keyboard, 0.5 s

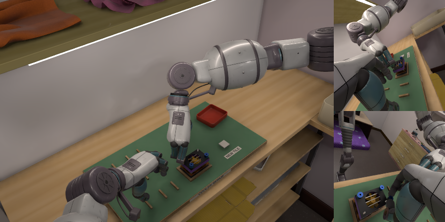R 22 717 657, 0 100 0, -20 0 -98, 1, tips 24 43 133, 27 72 135, 9 56 79. L -64 703 545, 18 94 29, -48 34 -81, 62, tips 21 -17 153, 33 -99 154, 9 -99 154. Base. Camera 799, -2 63 78, 100 3 0

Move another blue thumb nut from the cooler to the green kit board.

R> a17 r8 w16 e26 x1
